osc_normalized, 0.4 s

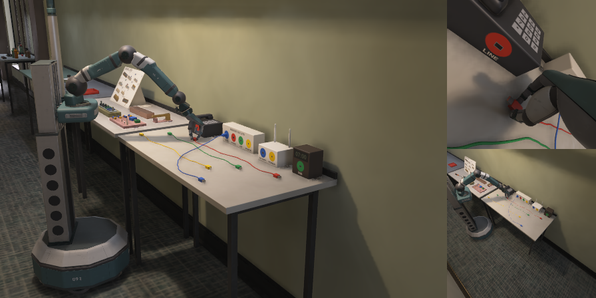R 690 -159 17, -14 -19 -97, 99 4 -16, 6, tips 15 30 125, 16 60 125, 7 44 68. Base. Camera 427 -2577 683, 17 94 -29, 98 -17 0

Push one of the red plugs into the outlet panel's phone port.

[0.046, -0.017, 0.000, 0.203, -0.021, -0.407, 1.00, 0.006, -0.001, 0.005, 0.000, 0.000, 0.000, 0.001, 0.001, -0.009, 0.000, 0.000, 0.000]
